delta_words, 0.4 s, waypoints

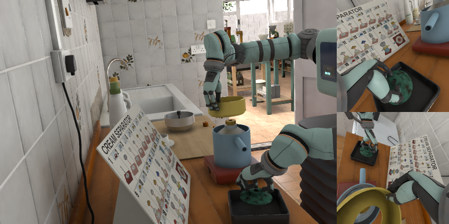R 129 257 1074, 17 96 23, -61 29 -74, 0, tips 12 32 104, 19 43 105, 6 44 105. L 189 438 830, 14 93 34, 95 -3 -31, 18, tips 14 -18 91, 14 -59 92, 5 -38 53. Base. Camera 502, -2 23 97, 100 10 0

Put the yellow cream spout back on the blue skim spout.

R right 5 down 11 near 21 cw 2t501514495i499495498m499494497 L right 0 close 15t501490496i502510495m500500500 B500500500
